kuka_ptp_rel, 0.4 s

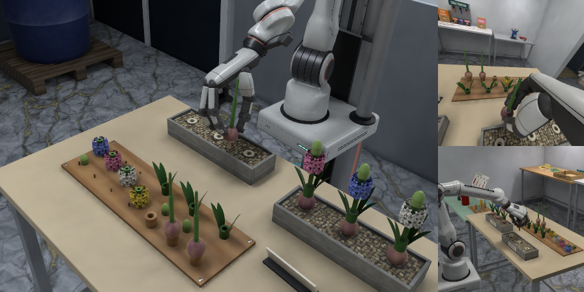R joints -15 -19 128 -29 35 53, 544 131 147, 18 34 -93, 90 -43 1, 25, tips 21 42 176, 33 88 178, 8 90 177, -15 61 79, -31 59 72. Torso joints 339. Base. Camera 1207 818 764, -55 -60 -58, -75 66 3

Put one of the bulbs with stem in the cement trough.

PTP_REL {A1 -0.01, A2 -1.18, A3 1.10, A4 0.19, A5 0.34, A6 -0.30}
GRIP(10.6)
